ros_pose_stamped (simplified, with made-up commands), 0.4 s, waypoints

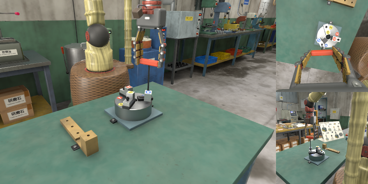R 477 146 222, 0 0 -100, -77 -64 0, 79. Camera 1087 -90 388, -87 28 -41, 30 96 2
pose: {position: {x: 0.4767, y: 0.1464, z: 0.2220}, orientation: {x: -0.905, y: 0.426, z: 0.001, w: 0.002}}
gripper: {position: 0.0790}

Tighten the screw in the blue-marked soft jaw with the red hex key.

pose: {position: {x: 0.4759, y: 0.1462, z: 0.2185}, orientation: {x: -0.805, y: 0.593, z: 0.001, w: 0.002}}
gripper: {position: 0.0690}
